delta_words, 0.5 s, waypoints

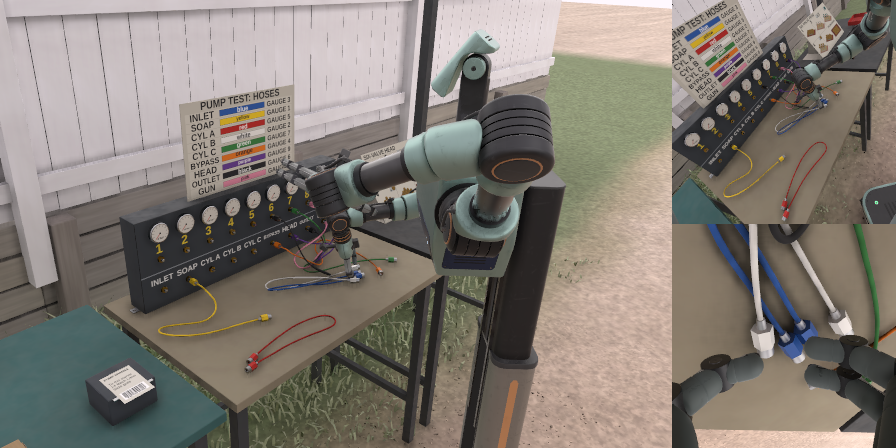R 82 933 1679, 24 92 29, 1 -30 95, 28, tips 0 -23 130, 12 22 131, -12 22 131. L -4 428 1107, -2 34 94, 91 40 -13, 126, tips 0 102 126, 12 -103 129, -12 -103 129. Base. Camera 981, 1 42 91, 100 -3 0

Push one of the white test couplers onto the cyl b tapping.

R right 7 down 41 near 1 tipaway 0 open 1t500500500i500500500m500500500 L near 1t500500500i500500500m500500500
